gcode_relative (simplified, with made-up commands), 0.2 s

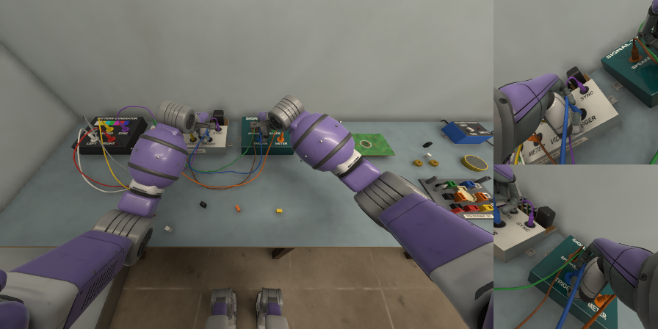R 603 -55 868, 4 7 -100, 99 15 5, 9, tips 17 30 106, 18 65 107, 6 44 74, -10 41 65. L 602 150 868, 7 -5 -100, -100 1 -7, 9, tips 17 -29 107, 18 -64 107, 6 -43 72, -10 -41 65. Base. Head 0 55. Camera 150 0 1324, 57 0 -82, 0 -100 0

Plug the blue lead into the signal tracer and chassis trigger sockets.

T1 G91 G1 X0.2 Y-0.2 Z6.3 A-2.6 B-0.6 C0.0 S10.3
T1 M100 (index) 0.3 -2.3 1.0
T2 G91 G1 X-0.6 Y-0.5 Z5.7 A2.0 B1.1 C0.5 S11.7
T2 M100 (thumb) -0.8 -1.9 -1.0
T2 M100 (index) -0.3 -0.8 1.0
T2 M100 (middle) 0.0 0.2 1.5
